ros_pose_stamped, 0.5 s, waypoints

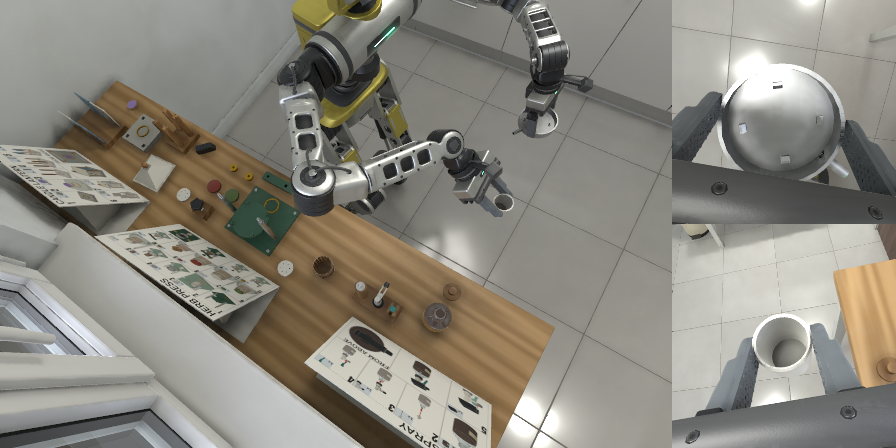R 553 -115 282, 74 16 -65, 21 -98 0, 44. L 485 224 164, 25 2 -97, 8 -100 0, 99. Base. Camera 594 -555 1128, -33 17 -93, 73 67 -13
right_pose: {position: {x: 0.5527, y: -0.1148, z: 0.2821}, orientation: {x: -0.905, y: -0.094, z: -0.414, w: 0.044}}
right_gripper: {position: 0.0439}
left_pose: {position: {x: 0.4849, y: 0.2235, z: 0.1642}, orientation: {x: -0.991, y: -0.039, z: -0.124, w: 0.005}}
left_gripper: {position: 0.0992}
base: {forward: 0.0000, left: 0.0000, turn_left: 0.000}

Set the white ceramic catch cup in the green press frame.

right_pose: {position: {x: 0.5526, y: -0.1149, z: 0.2823}, orientation: {x: -0.904, y: -0.094, z: -0.414, w: 0.044}}
right_gripper: {position: 0.0390}
left_pose: {position: {x: 0.4849, y: 0.2236, z: 0.1647}, orientation: {x: -0.991, y: -0.040, z: -0.125, w: 0.005}}
left_gripper: {position: 0.0931}
base: {forward: -0.1106, left: 0.0006, turn_left: -0.020}
